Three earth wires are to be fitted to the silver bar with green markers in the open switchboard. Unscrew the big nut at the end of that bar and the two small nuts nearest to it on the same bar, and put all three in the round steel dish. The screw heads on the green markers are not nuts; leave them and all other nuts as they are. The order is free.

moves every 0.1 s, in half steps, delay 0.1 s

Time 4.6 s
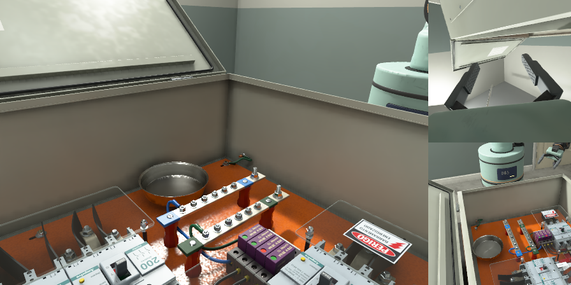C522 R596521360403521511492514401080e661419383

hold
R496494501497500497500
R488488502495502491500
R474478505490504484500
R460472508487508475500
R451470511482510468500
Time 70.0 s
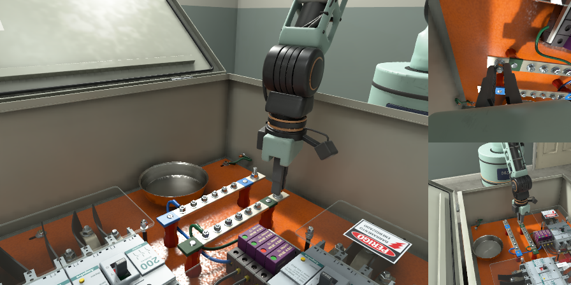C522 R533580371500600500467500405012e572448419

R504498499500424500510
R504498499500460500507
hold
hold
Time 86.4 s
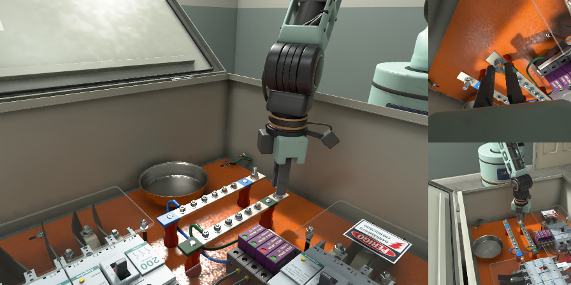C522 R533579370500600500510500401021e571449422

R501502502500500500500
hold
hold
hold
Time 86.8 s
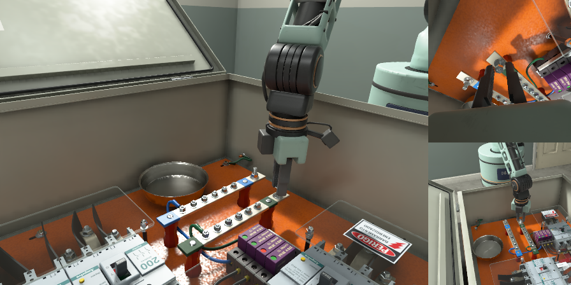C522 R533579371500600500510500401020e571449422

R500498500
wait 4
R500500500500546500500
R501500502500592500500
R502500499500630500500
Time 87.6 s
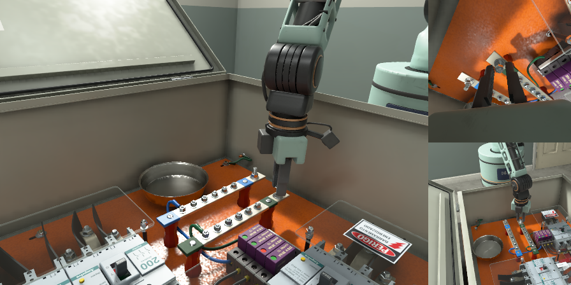C522 R533579371500600500493500400020e572448420

R502498499500646500500
R500498500500650500500
R500498500500652500500
R500498500500652500500
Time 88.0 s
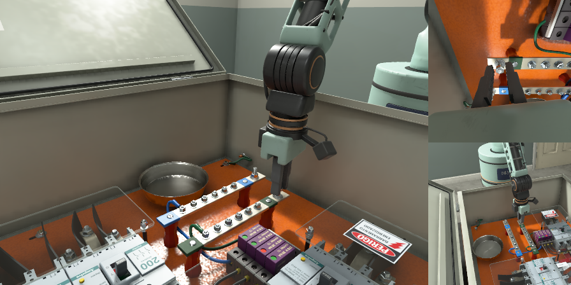C522 R534579371500600500424500435020e577446413

R500498500500652500500
R500498500500652500500
R500498500500652500500
R500500500502652499500
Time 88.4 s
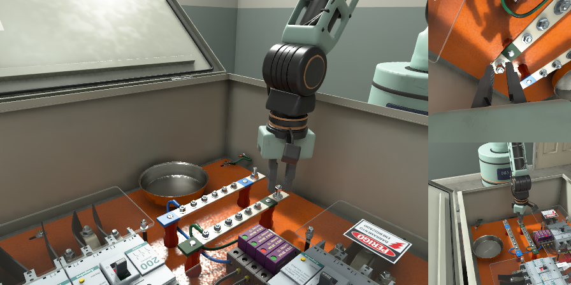C522 R534579370500600500401500512020e582445406

R500500500502652499500e540506445
R500500500500652500500
R500498500500652500500
R501498502500652500500
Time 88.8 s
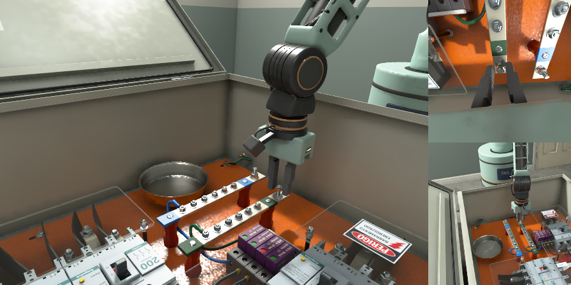C522 R534579370500600500442500581020e588446397

R501498502500652500500
R500500500500650500500
R500498500500650500500
R500498500500652500500
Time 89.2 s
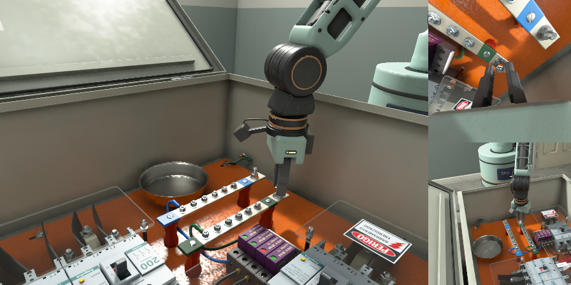C522 R534579371500600500519500598020e593448391

R500498500500646500500
R500500500502614499500
R500500500500574500489
R500500500
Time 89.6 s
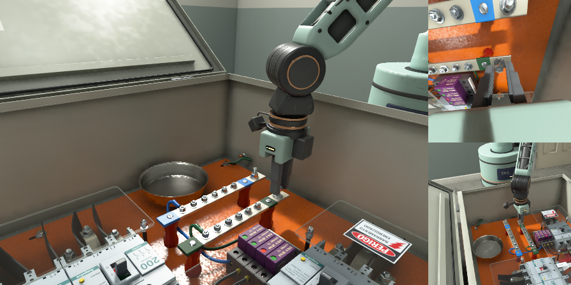C522 R534579371500600500576500565020e598451385

R500500500500506500500
R500498500500458500500e495498504
R500498500500410500500
R500498500500372500500
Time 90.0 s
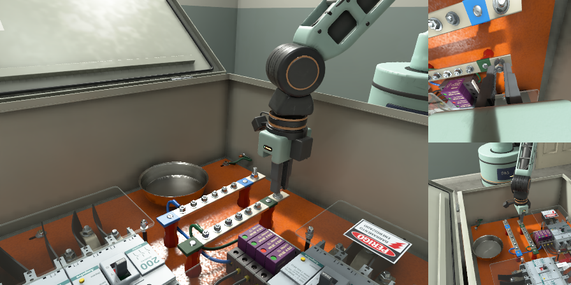C522 R534579371500600500568500573013e597451385

R500498500500356500500
R500498500500350500495
R500498500500348500504
R500498500498348501500
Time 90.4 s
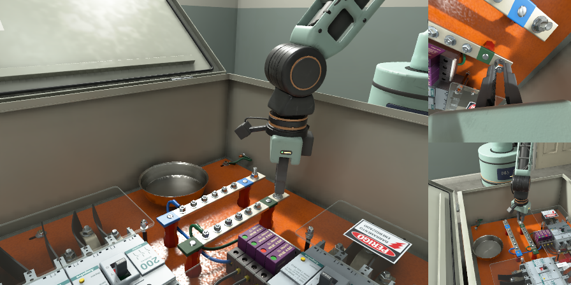C522 R534579371500600500496500600012e592448392

R500498500498348501500
R499498498498348501500
R499498498500348500500
R499498498500350500500
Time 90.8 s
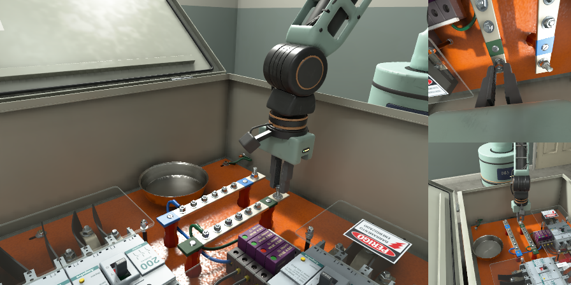C522 R533579371500600500424500565012e586446399

R499498498500350500500
R501498497500350500500
R501498497500348500500
R501498497499348498500
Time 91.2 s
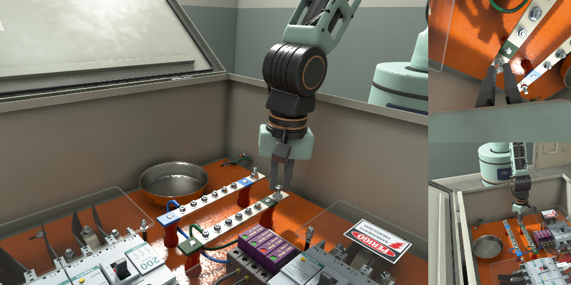C522 R533579371500600501401500489012e581445407

R501498497499348498500
R501498497499348498500e468508548
R501498497497348499500
R501498497497348499500
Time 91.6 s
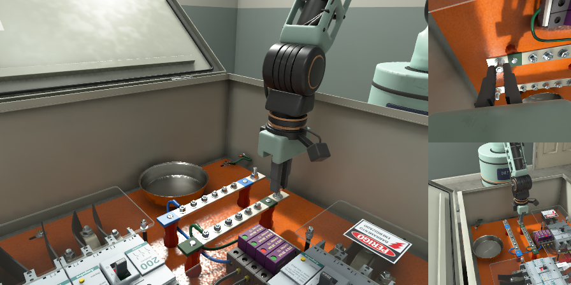C522 R533579371500600501433500426012e577446413

R502498499499356498500
R502498499500388500500
R502498499500426500510
R502498499500460500507
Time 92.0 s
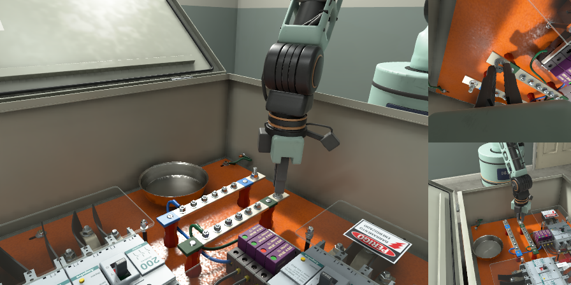C522 R533579371500600500503500400012e571448421

hold
hold
hold
hold
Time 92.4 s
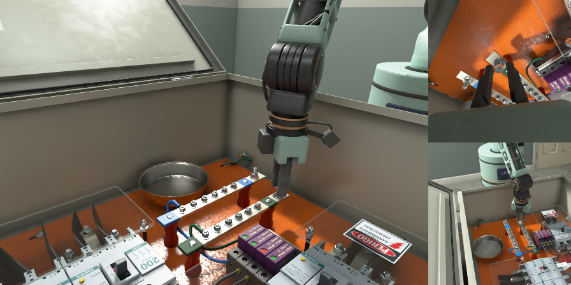C522 R533579370500600500511500401020e571448422

hold
hold
R502500499500546500500
R502500499500592500500
R502498499500632500500
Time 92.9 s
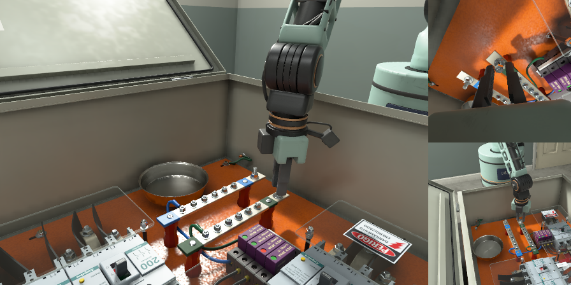C522 R533579371500600500501500400020e572448420

R500498500500646500500
R498498501500650500500
R500498500500652500500
R500498500501652502500
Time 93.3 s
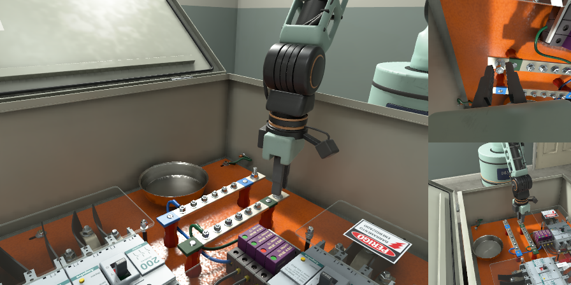C522 R534579371501600500431501428020e576446413

R500498500501652502500e538492446
R501500502500652500500
R500500500500652500500
R500500500500652500500
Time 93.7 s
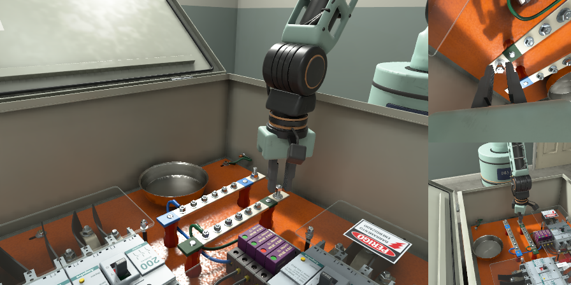C522 R534579371500600500400500502020e582445405

R500498500500652500500
R500498500500652500500
R501498502500652500500
R500500500500652500500e542512445
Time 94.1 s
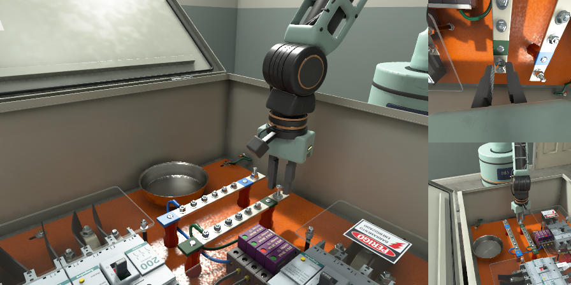C522 R533579371500600500433500575020e587446398

R500500500502652499500
R500498500500652500500
R500498500500652500500
R500498500501652502500
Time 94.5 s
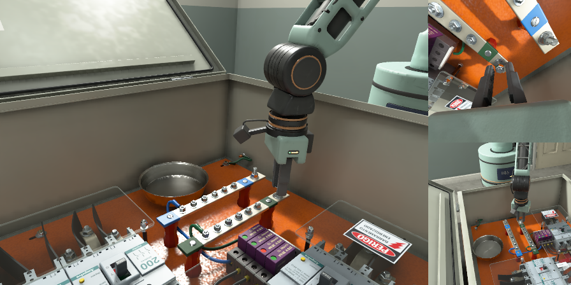C522 R534579371500600500510500600020e594448390

R500500500500644500500
R499498498500612500500
R500498500500574500489
hold
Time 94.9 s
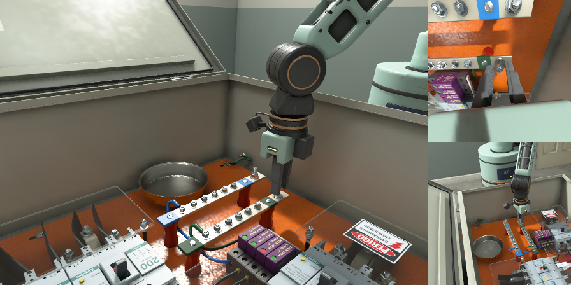C522 R533579371500600500573500568020e598451384

R500500500500506500500
R499500503500458500500
R501500502500410500500
R501498502500374500500
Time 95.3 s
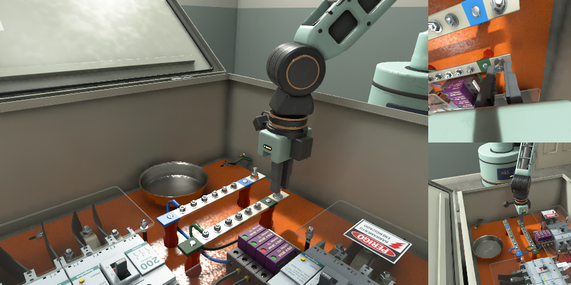C522 R534579370500600500573500568013e597451385

R500498500500356500500
R500498500500350500495
R500498500500348500504
R500498500500348500500
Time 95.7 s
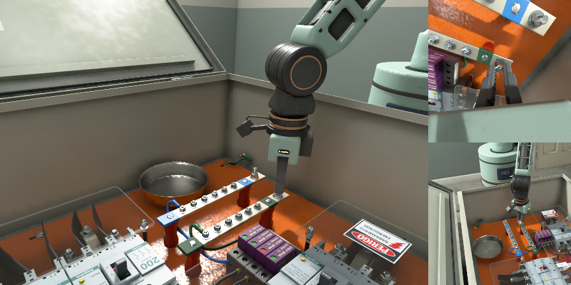C522 R534579371500600500506500600012e592447392

R499498498498348501500
R499498498497348499500
R499498498499348498500e467494546
R499498498500348500500
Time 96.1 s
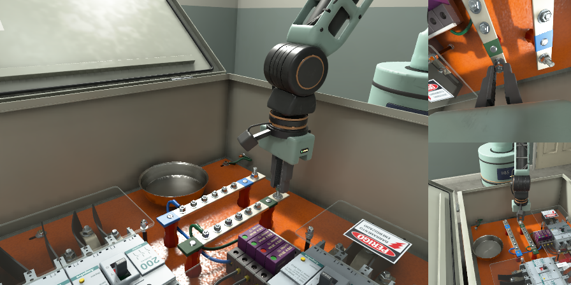C522 R534579371500600500431500572012e586445400

R499498498500348500500
R501498497498350501500
R501498497499350498500
R501498497499350498500
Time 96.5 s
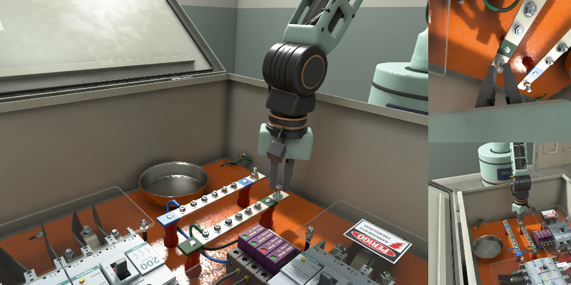C522 R533579371500600500400500499012e581445407

R501498497499348498500
R501498497497348499500
R501498497498348501500
R503498497498348501500
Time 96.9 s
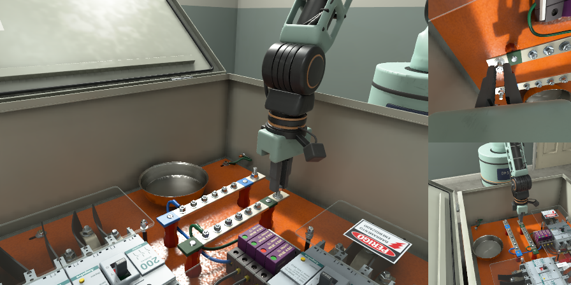C522 R533579371500600500432500426012e575446415

R504498499500354500500
R504498499500386500500e480510533
R504498499499426498510
R504498499499462498507
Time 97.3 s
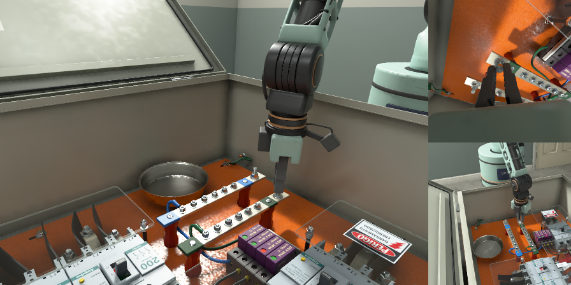C522 R533579371499600500499500400012e572448421

hold
hold
hold
hold
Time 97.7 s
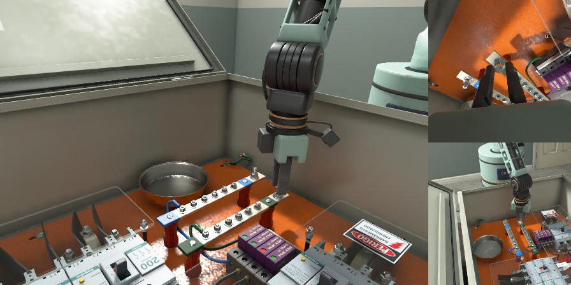C522 R533578370500600500511500401020e571448422

hold
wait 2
R501500502500546500500
R501500502500592500500
R500498500500630500500
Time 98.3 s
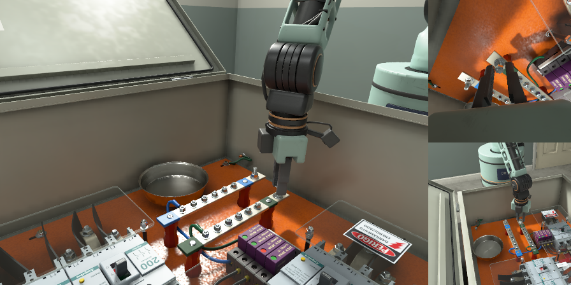C522 R534579371500600500493500400020e572448420

R500498500501646502500
R500498500500650500500
R500498500500652500500
R500498500500652500500
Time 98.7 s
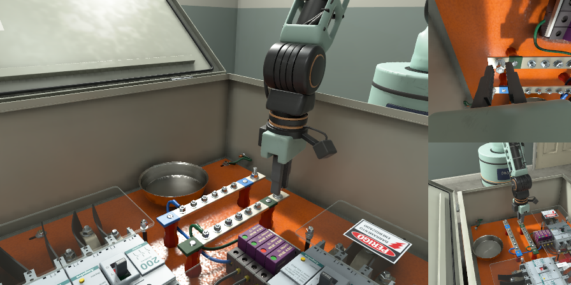C522 R534579371500600500424500435020e577446413

R500498500502652499500
R500498500502652499500
R500498500500652500500
R500500500500652500500e540500445
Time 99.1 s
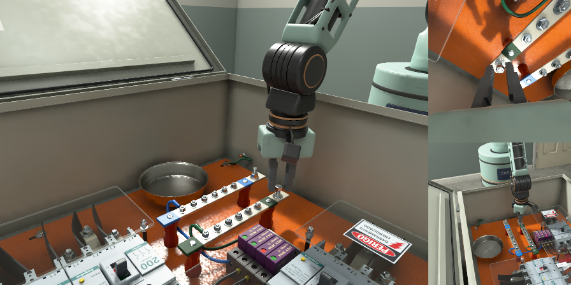C522 R534578371500600500401500512020e582445405

R500500500500652500500
R500500500500652500500
R500498500500652500500
R500498500502652499500
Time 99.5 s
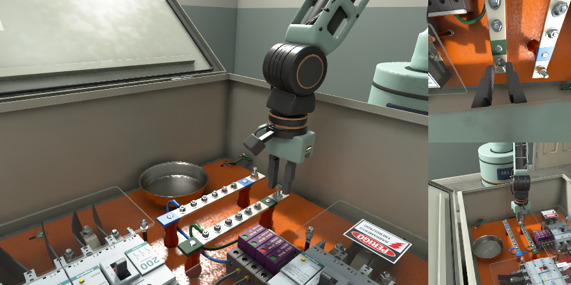C522 R534579371500600499442501581020e588446397

R500498500502650499500
R500500500502650499500
R500498500501652502500
R500498500501652502500
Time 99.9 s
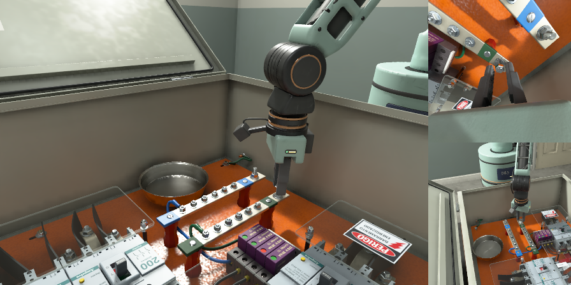C522 R534579371500600500519500598020e594448390

R500500500501646502500
R500500500500614500500
R500500500500576500489
hold
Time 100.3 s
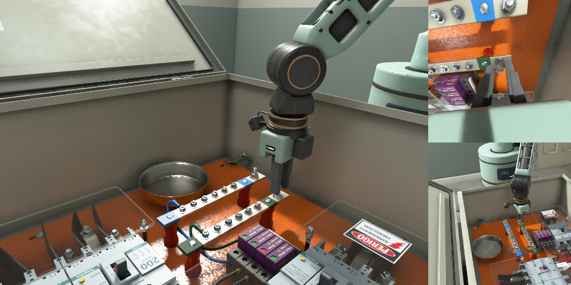C522 R534579370500600500576500564020e598451384

R500498500500506500500
R500498500500456500500
R501498502500408500500
R500498500500372500500
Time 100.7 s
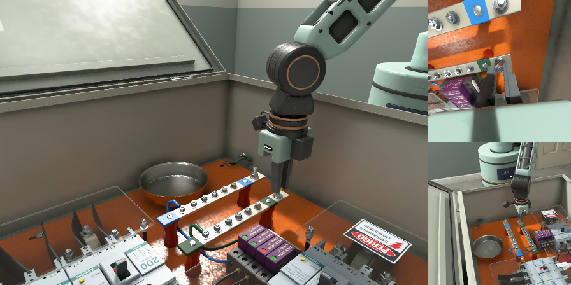C522 R534579370500600500568500573013e597450385

R500498500500356500495e467480539
R500498500500350500504
R500498500498348501500
R500498500497348499500
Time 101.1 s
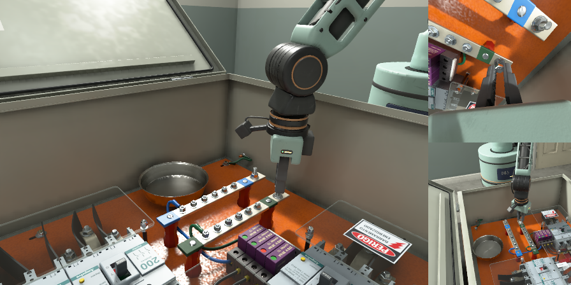C522 R534579371500600500496500600012e592447392

R499498498499348498500
R499498498500348500500
R499498498500348500500
R499498498498350501500e467494546
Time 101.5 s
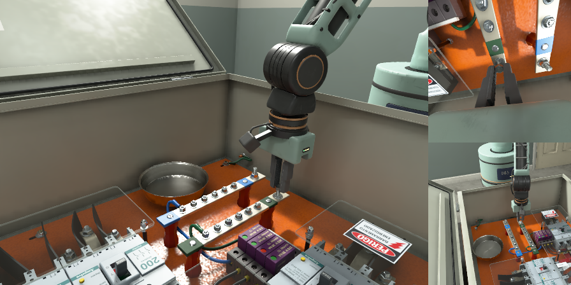C522 R534579371500600500424500565012e586445400

R499498498499350498500
R501498497500350500500
R501498497500348500500
R501498497498348501500
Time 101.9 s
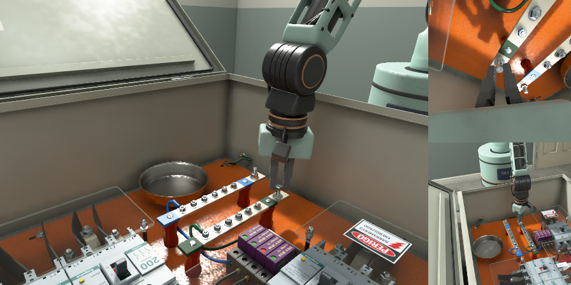C522 R533579371500600501401500489012e581445407

R501498497499348498500
R501498497499348498500
R503498497499348498500
R503498497499348498500
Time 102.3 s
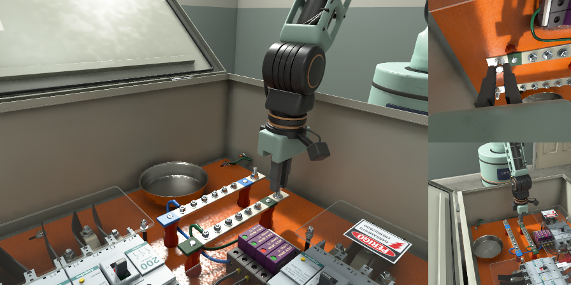C522 R533579371500600501440500420012e575446415

R503498497500356500500
R504498499500386500500
R504498499498424501510
R504498499499460498507
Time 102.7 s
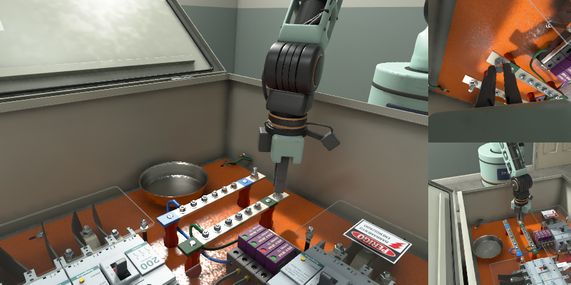C522 R533579371499600500504500400012e572448421

R504498499499484498500
hold
R503498501
hold
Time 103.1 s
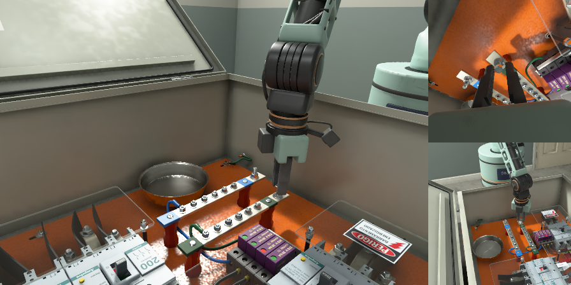C522 R533578370500600500511500401019e571448422

hold
hold
R500500500500546500500
R500500500500592500500e523486462
R502500499500630500500
